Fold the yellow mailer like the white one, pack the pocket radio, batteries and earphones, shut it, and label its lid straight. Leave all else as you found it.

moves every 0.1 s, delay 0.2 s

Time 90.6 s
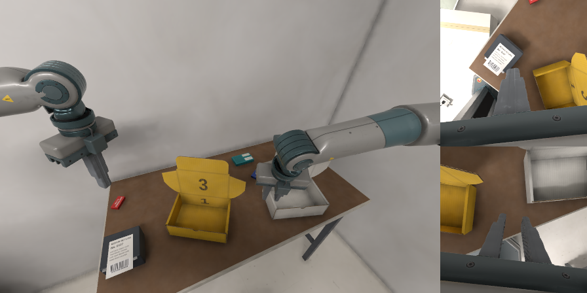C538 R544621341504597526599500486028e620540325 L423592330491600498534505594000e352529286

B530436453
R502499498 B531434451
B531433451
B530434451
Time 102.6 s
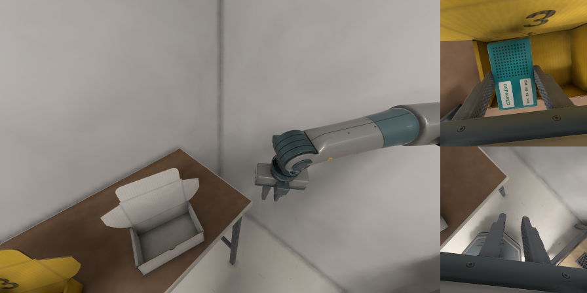C538 R543622341504597526599500486028e624540326 L355649266496599515596500527070e353570172

L500536502
L500543501e488494518
L500546500e483484525
L501544499e480478530
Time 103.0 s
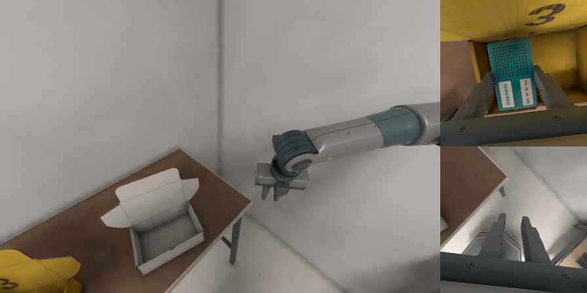C538 R543621341504597526599500486028e624540326 L355658267496599515596500527070e351570175

L502535499e481478531
L502526498e484480528
L502514498
L501506498
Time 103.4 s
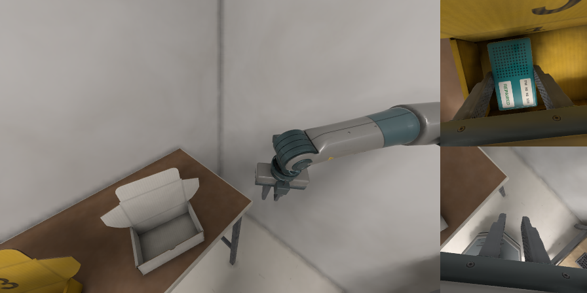C538 R543621341504597526599500486028e624540325 L355672267496599515596500527070e345563184

hold
hold
hold
hold
L501499499500500500511
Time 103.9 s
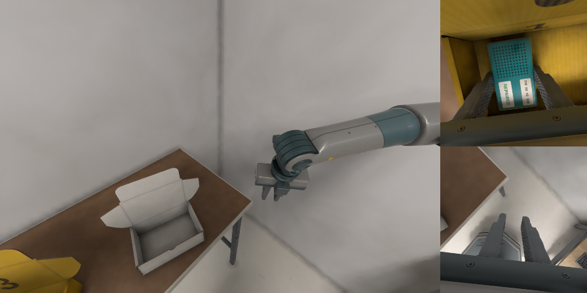C538 R543621341504597526599500486028e624540326 L355673267496599515596500527070e344561186

hold
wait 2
L501494499
L501486499e499488500
L501472499e501482496
